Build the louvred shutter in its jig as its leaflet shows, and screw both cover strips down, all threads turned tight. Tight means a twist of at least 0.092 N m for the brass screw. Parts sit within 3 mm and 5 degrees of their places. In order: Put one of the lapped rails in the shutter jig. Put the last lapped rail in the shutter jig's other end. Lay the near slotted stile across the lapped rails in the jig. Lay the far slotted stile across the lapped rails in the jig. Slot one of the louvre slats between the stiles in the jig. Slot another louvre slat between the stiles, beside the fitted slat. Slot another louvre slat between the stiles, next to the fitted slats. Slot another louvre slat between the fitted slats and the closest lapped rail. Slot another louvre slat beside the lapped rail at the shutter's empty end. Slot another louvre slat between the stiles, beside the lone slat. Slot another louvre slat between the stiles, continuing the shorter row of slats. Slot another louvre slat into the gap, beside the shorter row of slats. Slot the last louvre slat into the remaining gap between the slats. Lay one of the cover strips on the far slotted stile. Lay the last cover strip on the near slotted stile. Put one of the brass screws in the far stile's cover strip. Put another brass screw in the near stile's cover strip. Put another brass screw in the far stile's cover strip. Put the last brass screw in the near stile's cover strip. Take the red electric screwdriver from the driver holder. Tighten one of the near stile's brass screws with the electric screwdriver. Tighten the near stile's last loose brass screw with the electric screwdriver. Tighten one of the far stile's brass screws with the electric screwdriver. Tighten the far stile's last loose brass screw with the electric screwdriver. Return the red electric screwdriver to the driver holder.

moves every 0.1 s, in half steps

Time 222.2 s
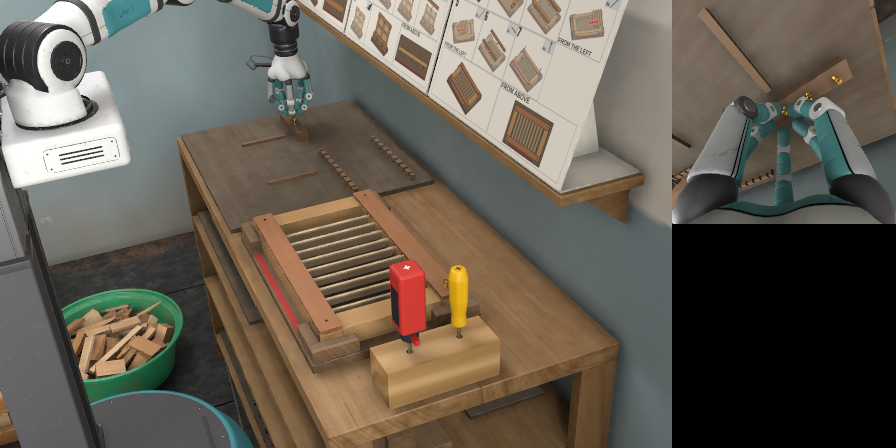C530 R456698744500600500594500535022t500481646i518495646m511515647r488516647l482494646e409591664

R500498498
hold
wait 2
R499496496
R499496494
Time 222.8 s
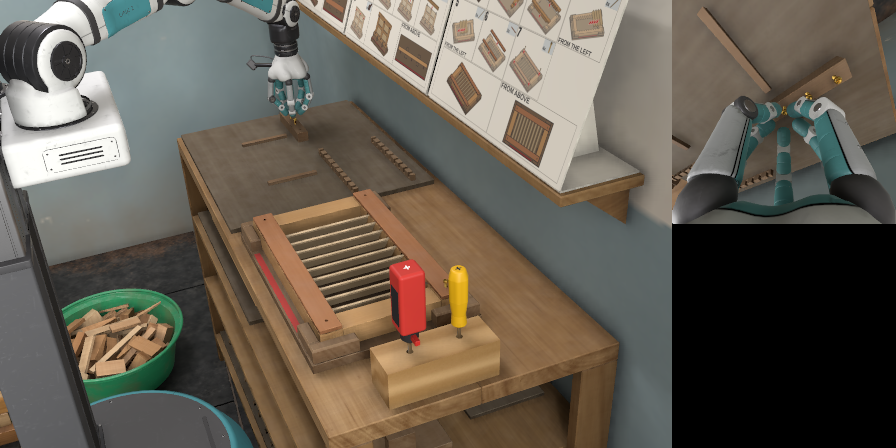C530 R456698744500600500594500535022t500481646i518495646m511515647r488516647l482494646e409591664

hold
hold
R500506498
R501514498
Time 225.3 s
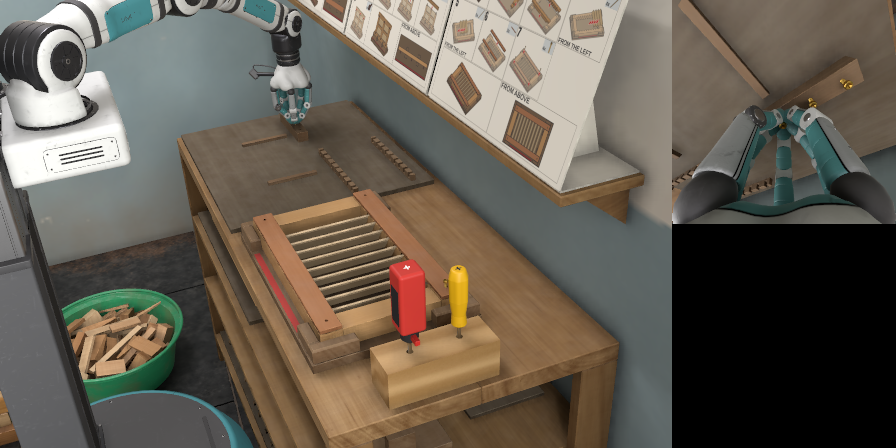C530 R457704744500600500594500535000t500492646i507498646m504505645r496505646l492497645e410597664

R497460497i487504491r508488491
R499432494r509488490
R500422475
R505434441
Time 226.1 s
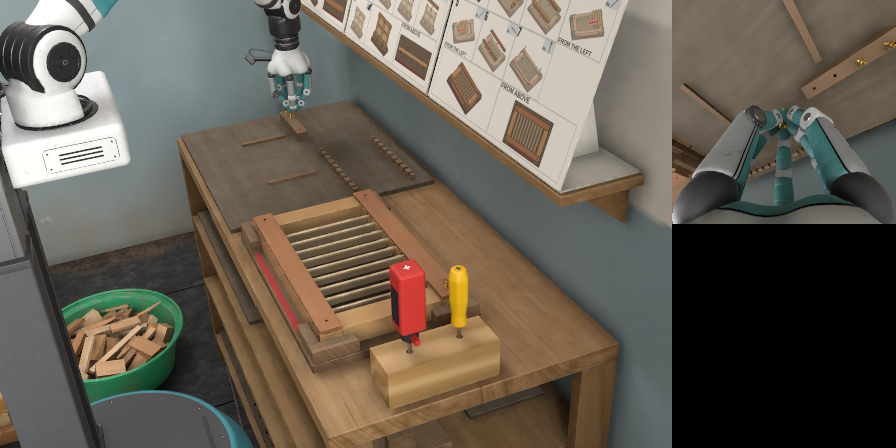C530 R459686717500600501594500535000t500491646i507498646m504505645r496505646l492497645e411563653

R512494368
R512494368
R512494366i488505492r508488491l512505492
R512494366
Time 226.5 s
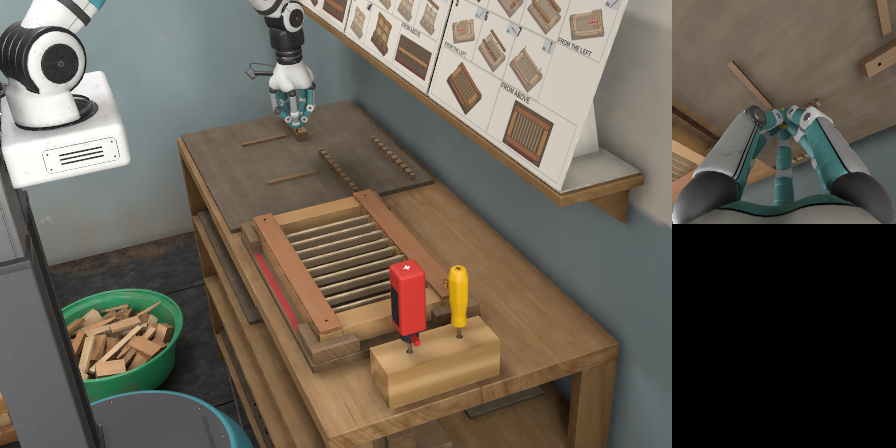C530 R462685689500600501594500535000t500492646i507497646m504505645r496506646l492498645e413550640

R512494368
R512494368
R512494368
R512494368
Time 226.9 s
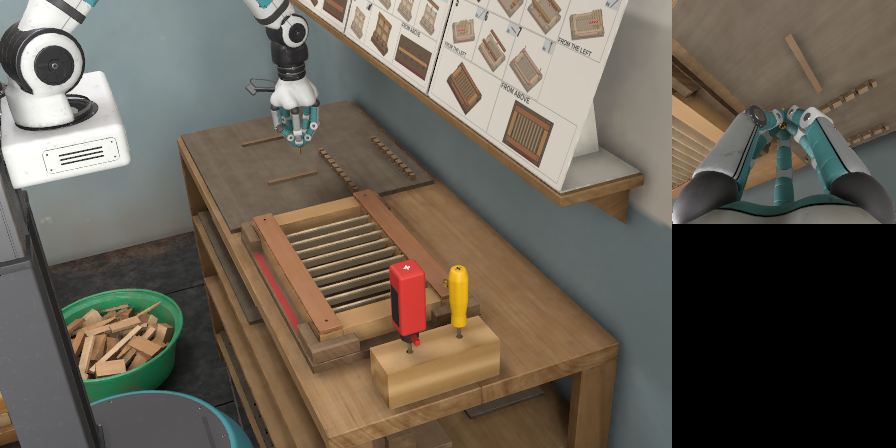C530 R465684661500600501594500535000t500492646i507497646m504505645r496506646l492498645e415541626

R512494368
R512494368
R510494368t500510494i489505493m492489491l513503492
R512494368
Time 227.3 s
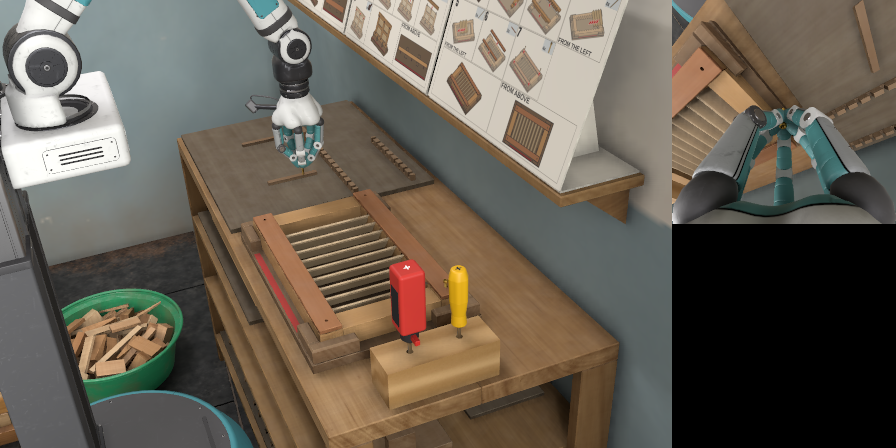C530 R468683634500600501594500535000t500492646i507497646m503505645r496506646l492498645e417536613

R512494368
R512496368
R512496368
R514494367t500511493i490507492
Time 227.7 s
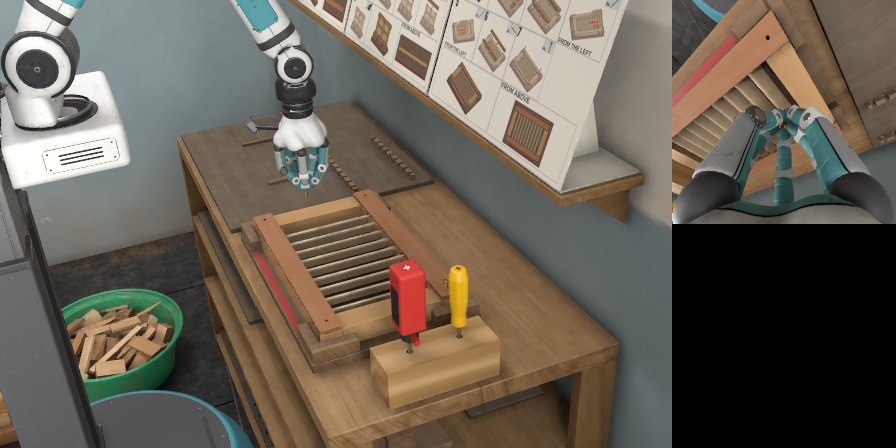C530 R471683606500600501594500535000t500492646i507497646m503505645r496506646l492497645e418533599

R514494367
R512496366
R512496368i486504491m493488491r508487490l512504492
R514494367
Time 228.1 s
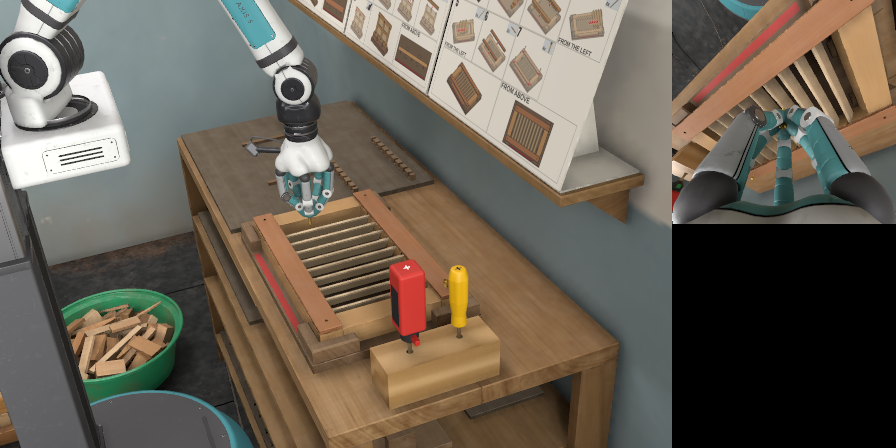C530 R473682578500600501594500535000t500492646i507497646m503505645r496506646l492498645e419533584

R514494367
R512496368
R514496367498502499500
R514494367
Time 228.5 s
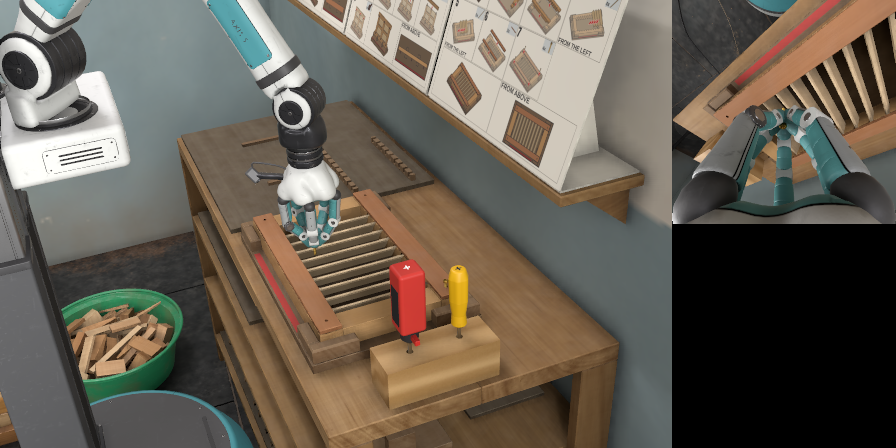C530 R476681550500600501594499534000t500492646i507497646m504505645r496506646l492498645e419536571

R513496370
R512504376
R511516389
R507536422
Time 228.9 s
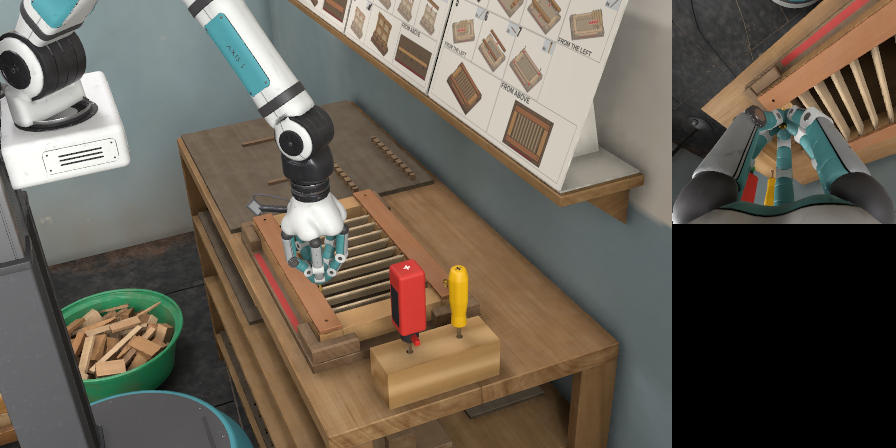C530 R479683525500600501594499534000t500492646i507497646m504505645r496506646l492498645e421542558

R503550460i486505490m492489491r507487491l512505492
R501542487
R500524498
R498508500
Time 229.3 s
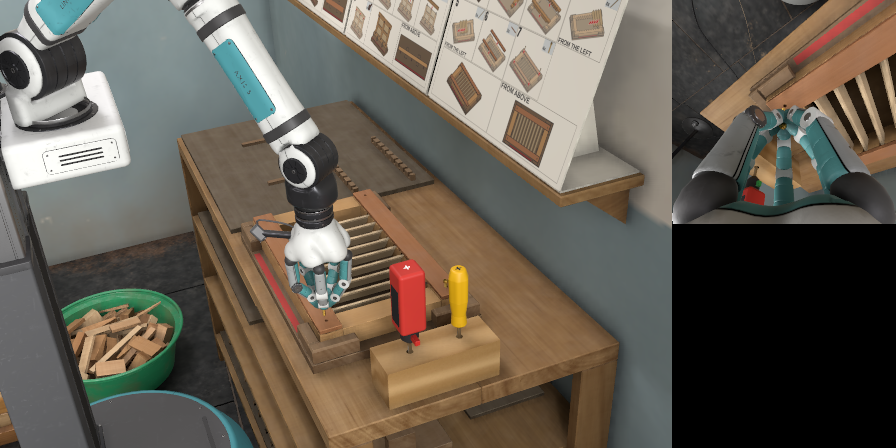C530 R480691521500600500594500534000t500492646i507498645m503505645r496506646l492498645e425548553

hold
hold
R499498502
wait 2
R497498503
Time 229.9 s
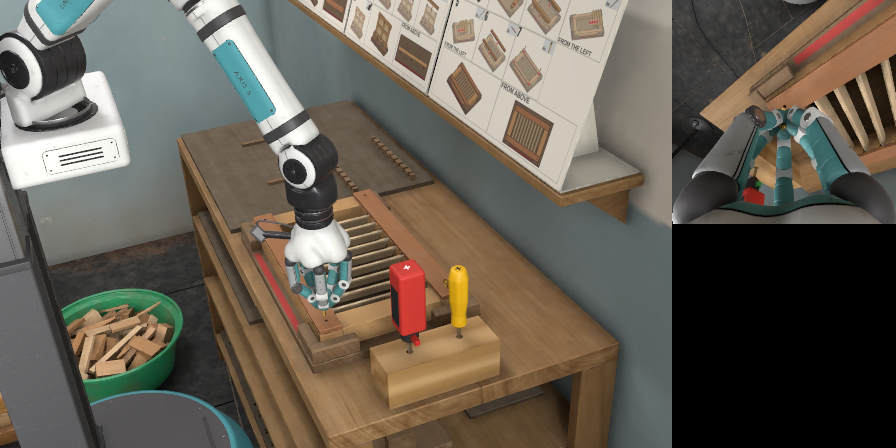C530 R480692522500600500594500534000t500492646i507498645m503505645r496506646l492498645e425549553

R497498505
hold
hold
Ri486505490m492490492r506488491l512505492
hold
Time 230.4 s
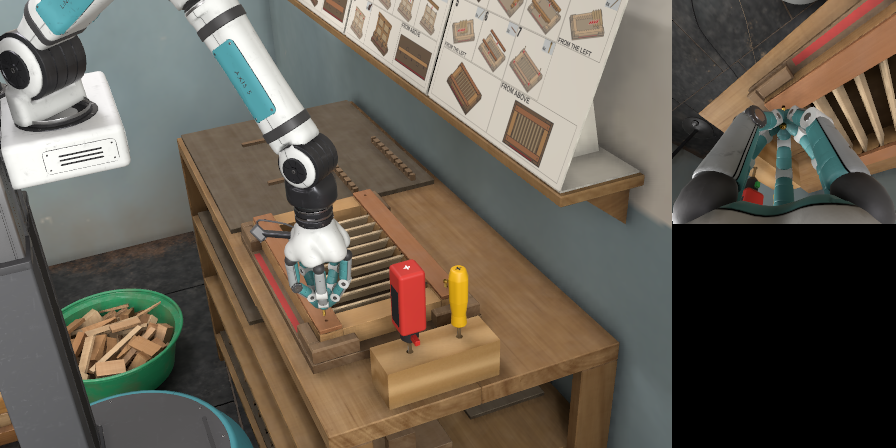C530 R479692522500600500594500534000t500492646i507498645m503505645r496506646l492498645e425549554

R498500500
R499506502497500497500
R500508502495500495500
R500508502
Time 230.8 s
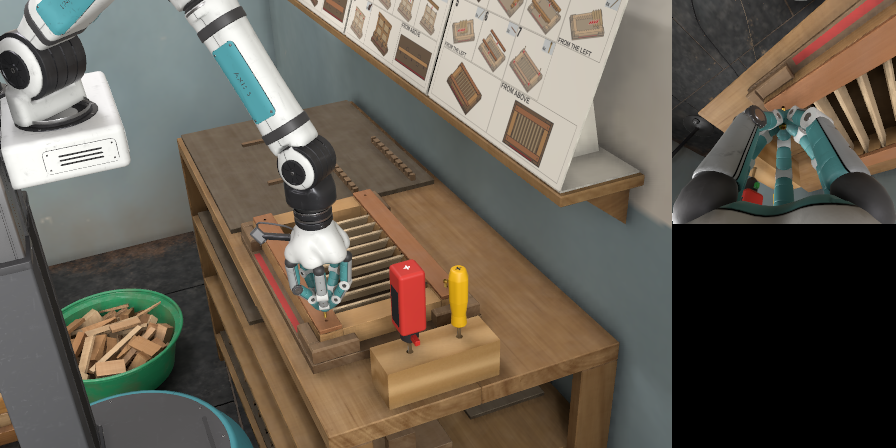C530 R480693522502600498594499534000t500492646i507498645m503506645r496506646l492498646e425549554

R498508500
R498508499
R498508499
R498506500
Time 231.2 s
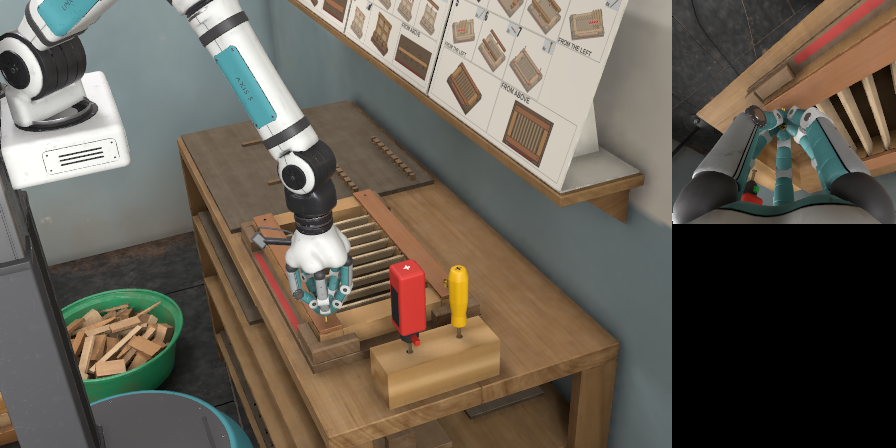C530 R480695522502600498594499534000t500492646i507498645m503506645r496506646l492498646e426550553

R498506500
R498506500
R498508499
R498508500
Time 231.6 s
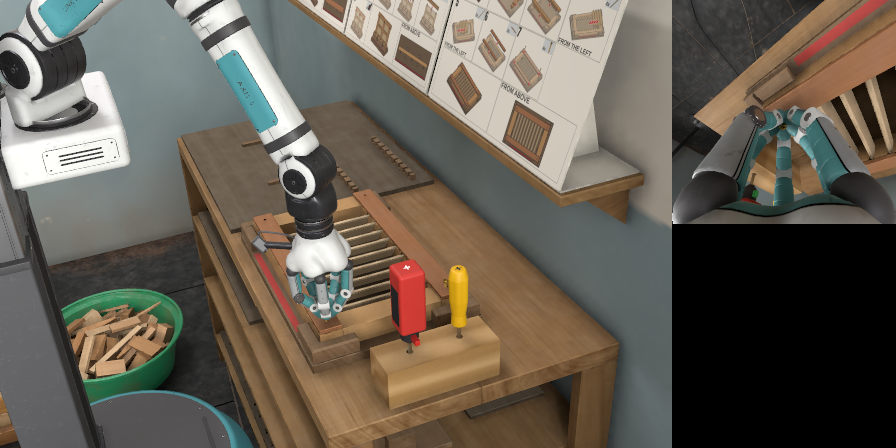C530 R480697522502600498594499534000t500492646i507498645m503506645r496506646l492498646e427551553

R498510500
hold
hold
R498498500
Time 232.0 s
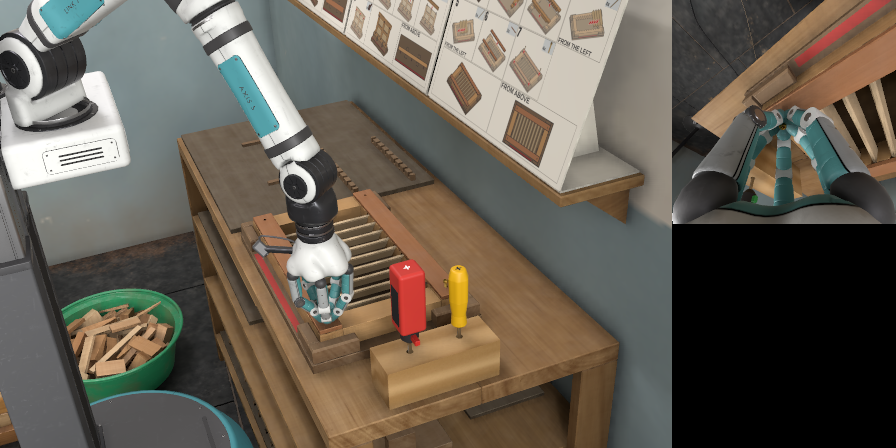C530 R480699522502600498594499534000t500492646i507498645m503506645r496506646l492498646e428552552

hold
Rt499509495i487504491m494491494r505489493l510504493
Rt500504498i495502497m498496498r502495498l504502498
Rt500499500i501500500m500501500r500501500l499500500
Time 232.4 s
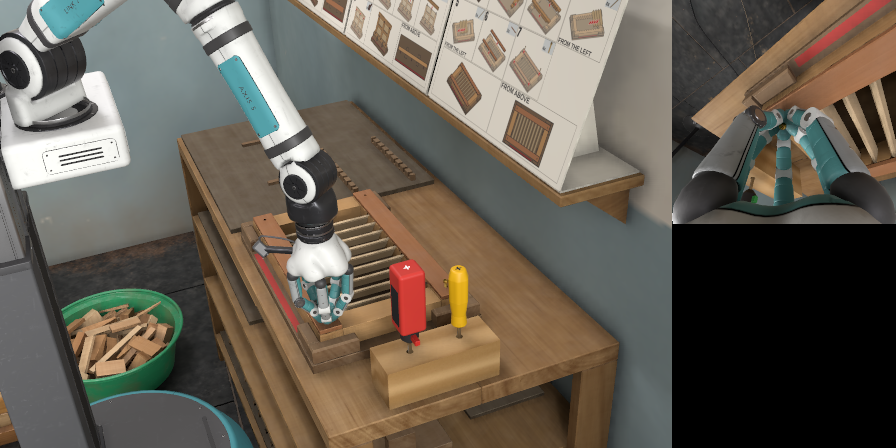C530 R480699522502600498594499534000t500492646i507498645m503506646r495506646l491498646e428553552

hold
Rm500501499r500501499
Rt500499499i501500499m500500499r499500499l499500499
Rt500497499i503499499m500501499r499501499l497499499
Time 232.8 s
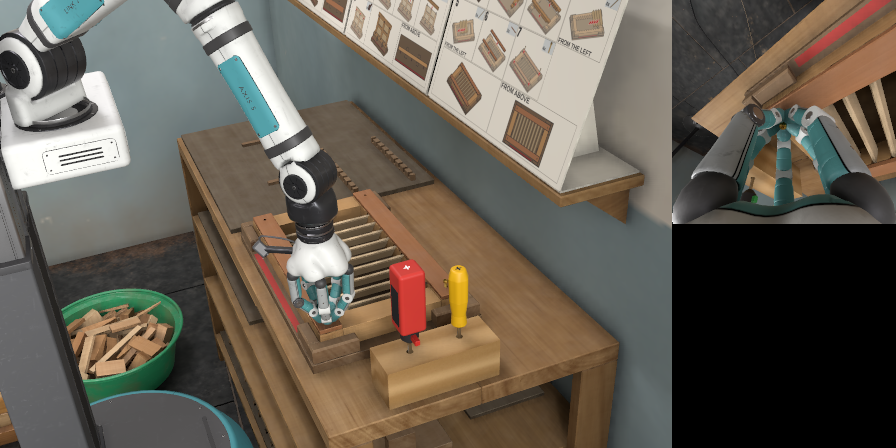C530 R480699522502600498594499534003t500490646i509498645m504507645r494508646l490498646e428553552

Rt500493500i508497500m505506500r494506500l493497500
Rt500491501i510497501m507508501r493508500l491497501
hold
Ri505498501r497504501l496498501
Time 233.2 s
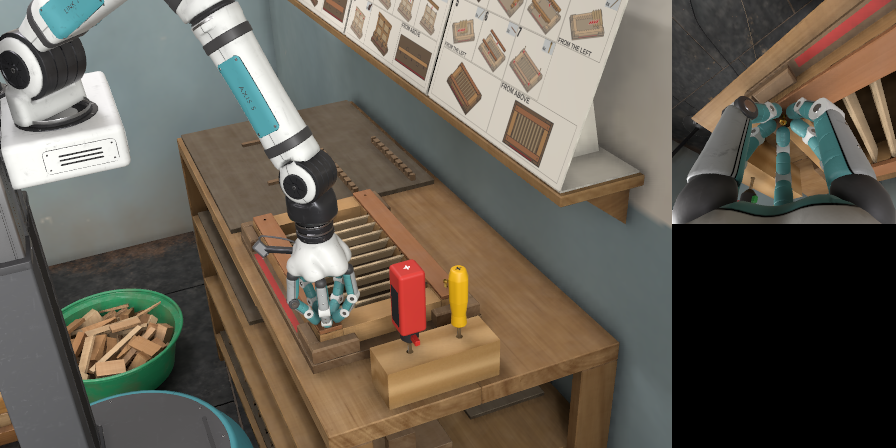C530 R480699522502600498594499534021t500481646i518495646m510514646r488514646l482495646e428553552

Ri502499501
R498496500
R498482500r501500500
R496464501
R496452501i499500500l501500500
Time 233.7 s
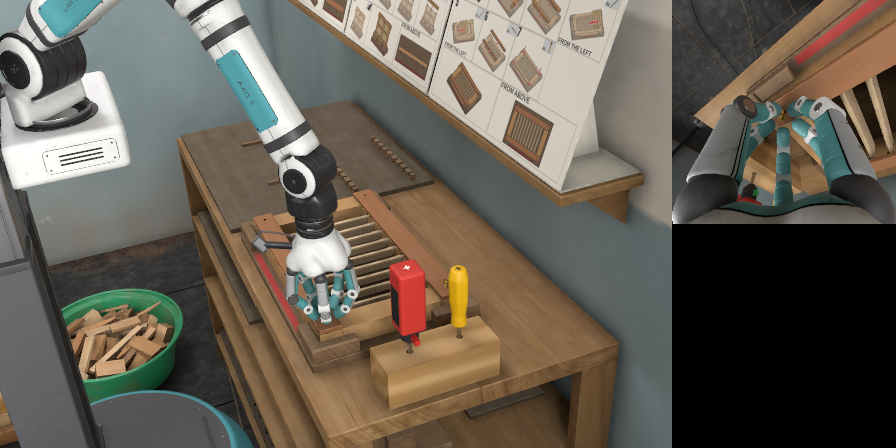C530 R480695522503600498594498534023t500481646i519494646m511515646r488516647l481494646e426550553

R496452501r501500500
R498468500
hold
hold
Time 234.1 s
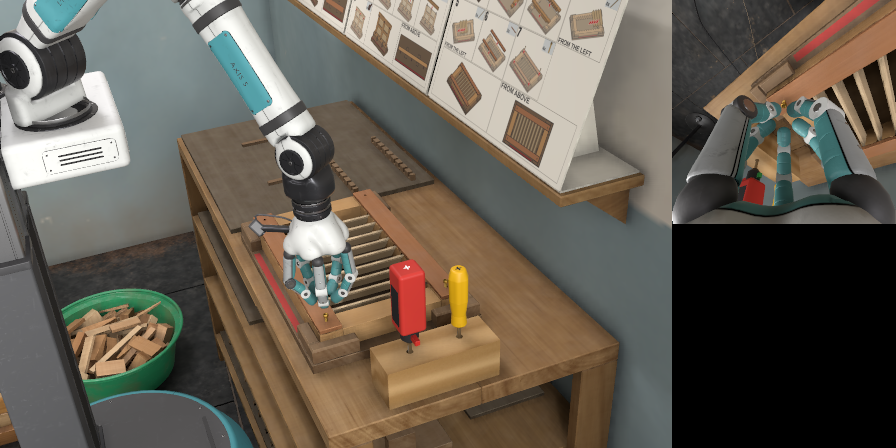C530 R480689522502600498594498534023t500481646i518494646m511515646r489516647l482494646e423546555

R498498500
hold
B500503500
B500514500
B500529500
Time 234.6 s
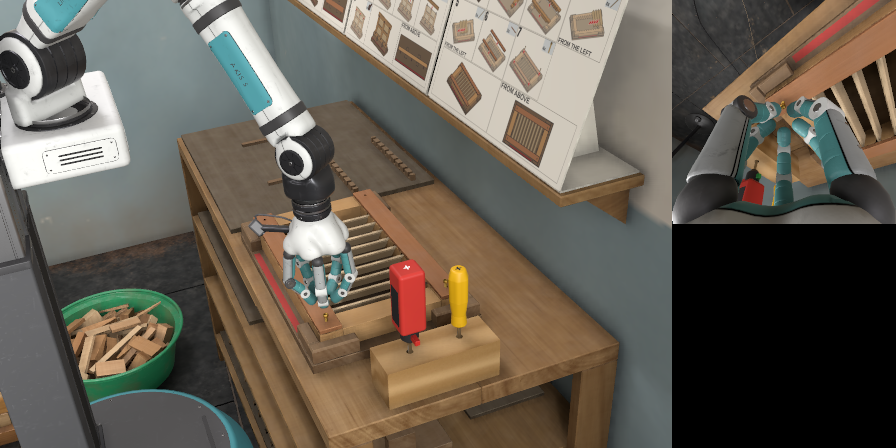C530 R479689523502600498594499534023t500481646i518494646m511515646r489516647l482494646e423546557

B499542501
B499546501
B499541501
B500526500
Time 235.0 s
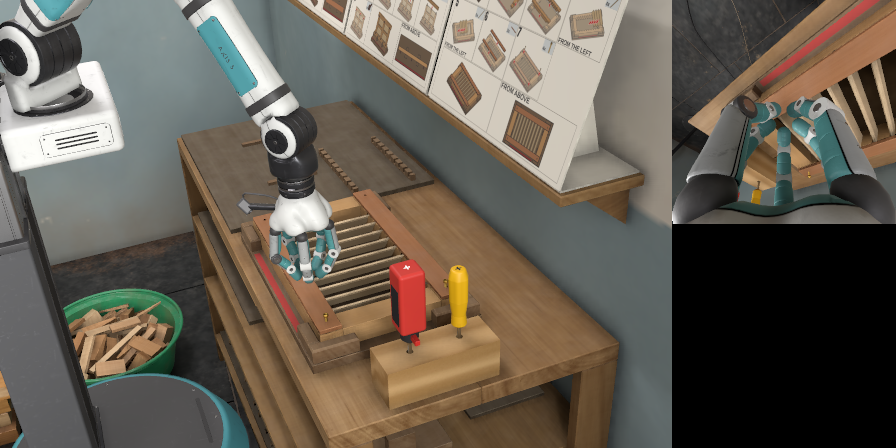C530 R472688542503600497594498535023t500481646i518494646m511515646r489516646l482494646e416546574

hold
hold
hold
hold
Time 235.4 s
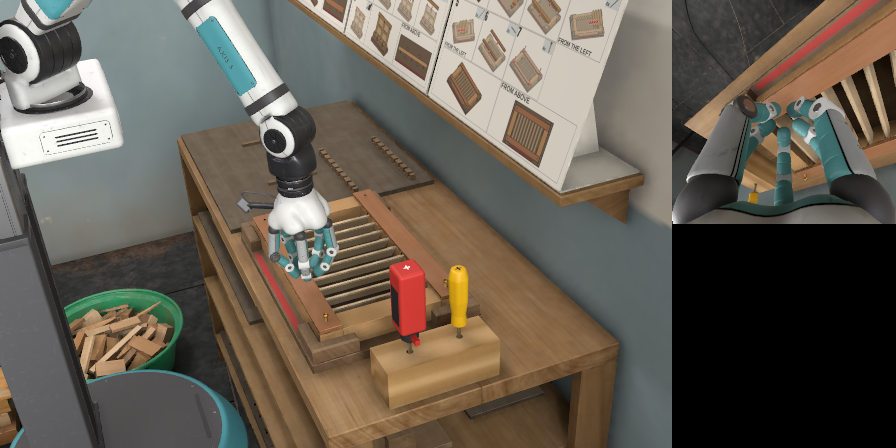C530 R472689542502600498594499534023t500481646i518494646m511515646r489516646l482494646e416546575

hold
hold
hold
hold
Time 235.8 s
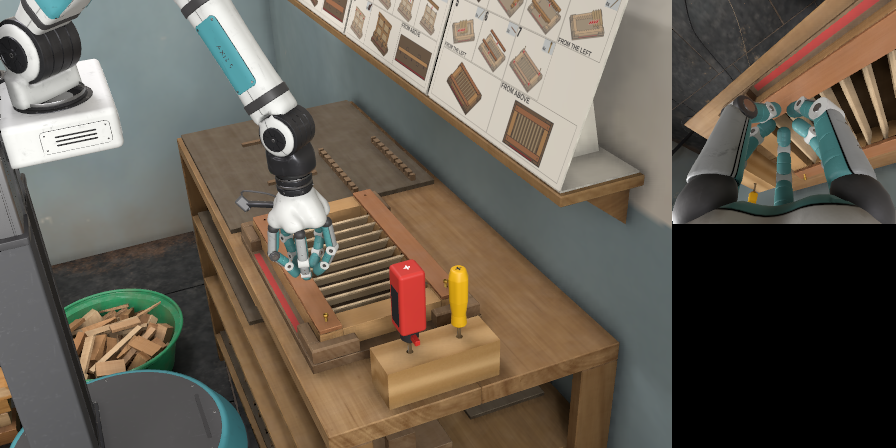C530 R472689543502600498594499534023t500481646i518494646m511515646r489516646l482494646e416546576

R496498517
R495498540
R492496574
R489496603
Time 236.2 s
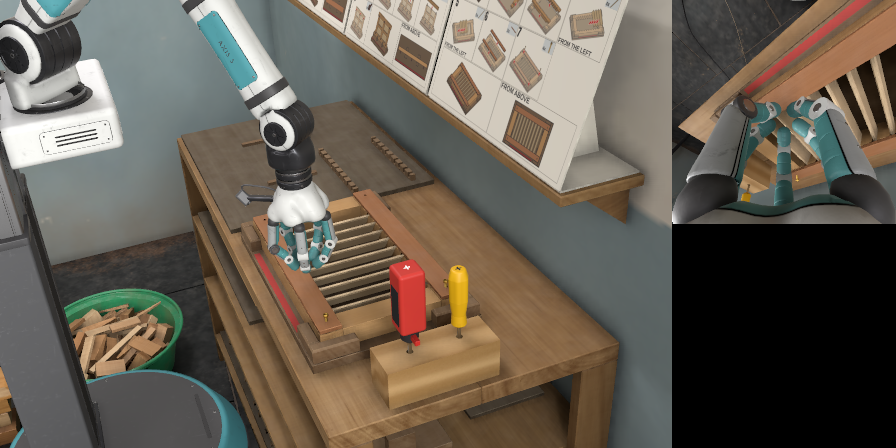C530 R472689551502600498594499534023t500481646i518494646m511515646r489516646l482494646e416544580

R485496621
R486496626
R487498628
R487498628502500501500
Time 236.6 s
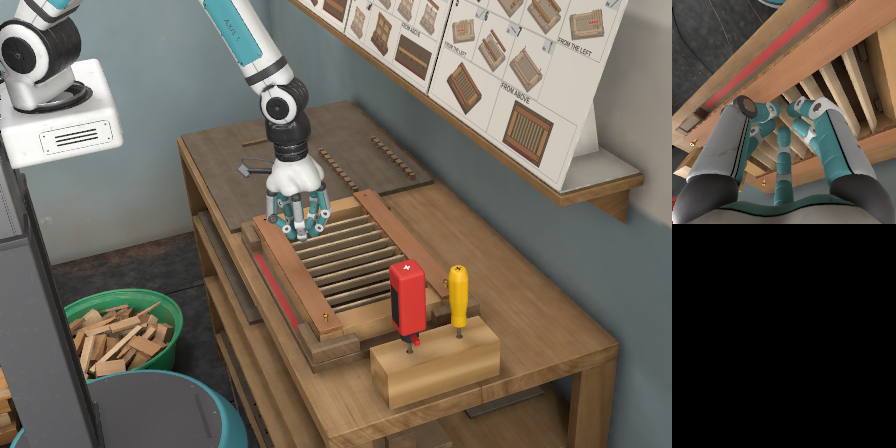C530 R469688577503600497594499534023t500481646i518494646m511515646r489516646l482494646e416539593

R486498626
R486498626
R486496626
R487496628
